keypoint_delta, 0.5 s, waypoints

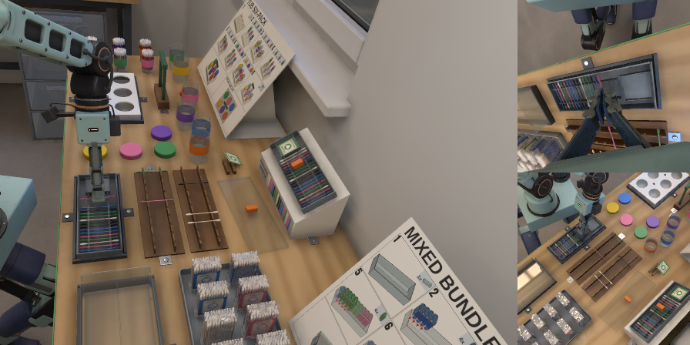R -226 664 676, 10 94 -32, -28 34 90, 0. Camera 701, 11 63 77, 98 -18 0

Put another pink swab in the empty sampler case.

R500500496505497492500503510
